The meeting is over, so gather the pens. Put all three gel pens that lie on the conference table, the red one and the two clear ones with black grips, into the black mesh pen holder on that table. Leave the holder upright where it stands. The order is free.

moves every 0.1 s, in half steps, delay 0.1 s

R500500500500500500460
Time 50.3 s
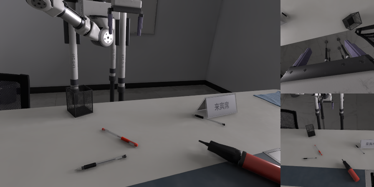C521 R485512445500600500407500464110e398480450

R512508497500500500460
R531522494500500500460
R556540488496494499460
R575554486492486497460
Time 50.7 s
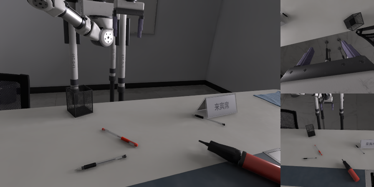C521 R490516444500600499407500463078e403480447

R586562481491480495468
R590566480491478495500e568512459
R590566480489480494500e569522458
R590566482489482494500e575548450
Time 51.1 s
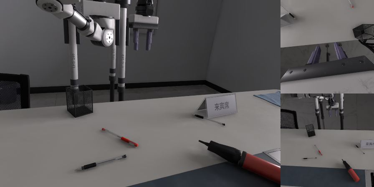C521 R508529440503600493413499450046e416483438

R590568482491482493500e575562450
R592570481492482494500e574550462
R589568481492482494500e570534473
R589568481492482494500e569532478
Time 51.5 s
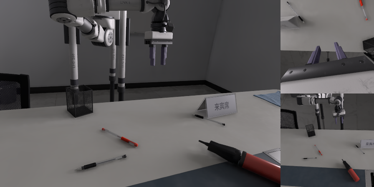C521 R526542437508599489420500440046e432493430

R589570481492482491500e566536481
R588572483492484491500e566538484
R585572483492482491500e561540487
R585574483492482491500
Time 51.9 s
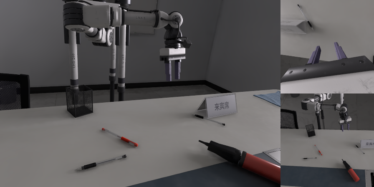C521 R543557433514598485428500431046e445500427

R583576482492480491500
R583578482492480491500
R578582482492478491500e548550497
R572586486492476488500e541550499
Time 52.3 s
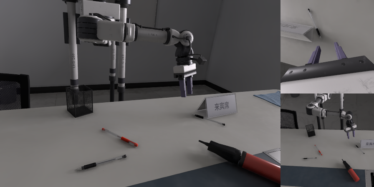C521 R559572430522596483438500422046e457510425

R556576488493478489500e526546500
R533560493495486491500e516540500
R515536497497494495500e503522500
R506516499
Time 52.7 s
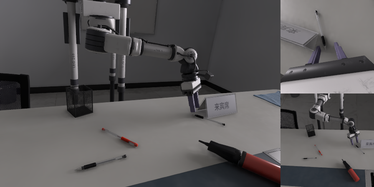C521 R567585429529594482447500415046e461517425

hold
hold
hold
R500502500
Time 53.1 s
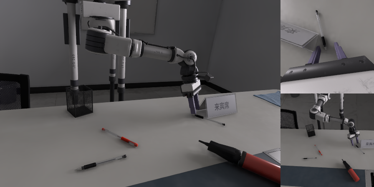C521 R567585429529594482447500415046e461518425

R503504500500498500500
R507506501500498500476
R510508500
R510508500
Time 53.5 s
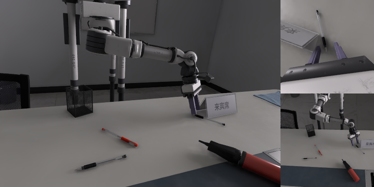C521 R569586429529594482448500415046e462519426

R507508501
R507508501
R507510501
R507510501
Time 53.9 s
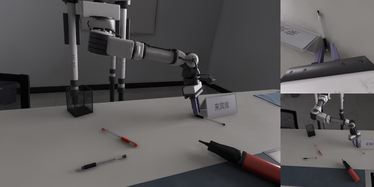C521 R570588429529594482448500415022e464520426

R507510501
R507510501
R504510501
R503510500
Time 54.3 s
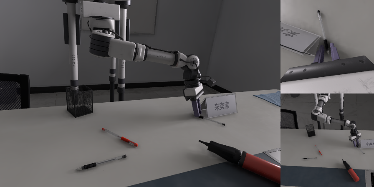C521 R571590429529594482447500415022e465521426

R503510500
R502510501
R500508500
R498508499
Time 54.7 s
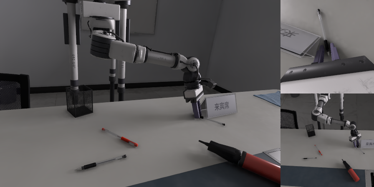C521 R572592429529594482448500415022e466522426

R500500500
hold
hold
hold
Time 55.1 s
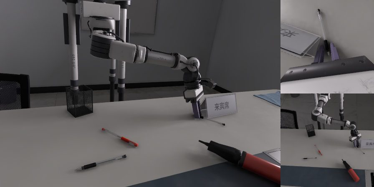C521 R572592429529594482448500415022e466522426

hold
hold
R500500500500500500479
R498500499
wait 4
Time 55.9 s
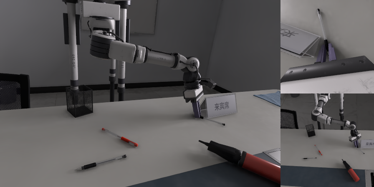C521 R571592429529594482448500415010e465522426

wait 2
R497486500502504501500
R490470500503510505500
R479458501505520509500
R469458501510530513500
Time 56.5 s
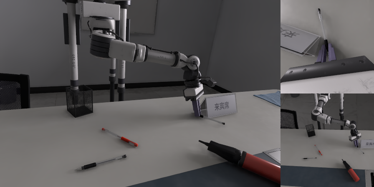C521 R570588429526595482444500417009e465520426

R462460500512536514500e502470501
R457462499514538514500e494468501
R454460500514536514500
R449460500516536512500
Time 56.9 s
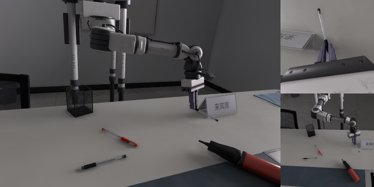C521 R562580429513598485425500434009e464514426

R443460501516536512500
R438462502517536511500
R435460502517536511500
R433460501517536508500e451480497
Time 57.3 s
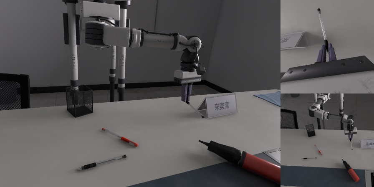C521 R551572429503600494411500454009e457511425

R430458501518536506500
R428458501519536505500
R425460502519536505500
R422460502519536505500e428488504
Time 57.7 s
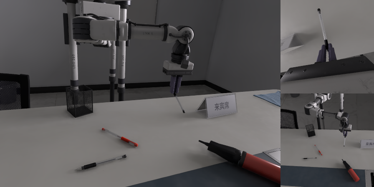C521 R537563429499600506402501478009e444508425

R422460502520536503500e423488508
R420460501519536502500
R420462501520536501500
R420462501521536499500
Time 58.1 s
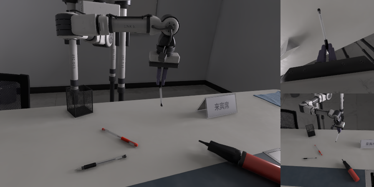C521 R521555429501598519400500503009e428507427

R420462501520536498500
R420464501518536496500e412498530
R422466499518536496500e410498536
R424466499519536495500
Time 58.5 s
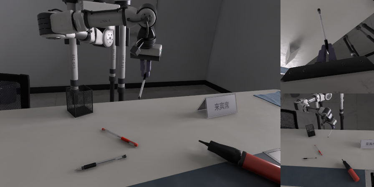C521 R505548429509595531404500529009e410507433

R424466499519536492500
R426468500517536491500
R427470499517536491500
R431472497517536491500
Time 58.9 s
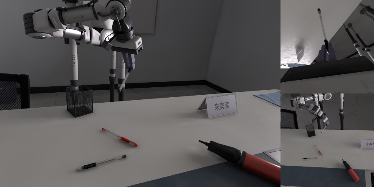C521 R488540429525589538416500555009e393510443

R434474496516536490500e427514560
R436476498514536488500e432512563
R441478497513536487500
R445480495511536486500
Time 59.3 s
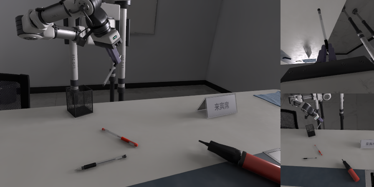C521 R477536428540583539430500572009e379514455

R448484495511536486500
R451486494512536484500
R457488494511536483500
R462490493508536483500
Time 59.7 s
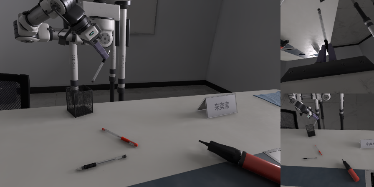C521 R467533427558575533451500587009e369520468

R465494493506536482500
R469498494506534482500e469528568
R475504493506528487500e475524557
R484506495502520491500
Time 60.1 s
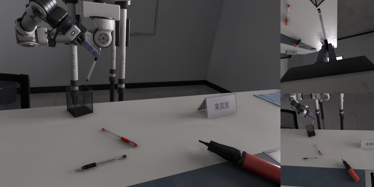C521 R460531426573565520473500596009e363525481

R491508498501510496500
R497500498
hold
hold
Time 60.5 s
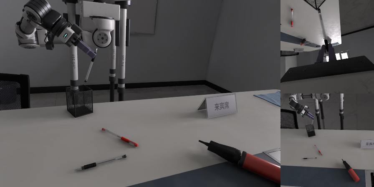C521 R458533425576563516480500598009e362527484

hold
R493516499
R485534496
R477562494500502500500
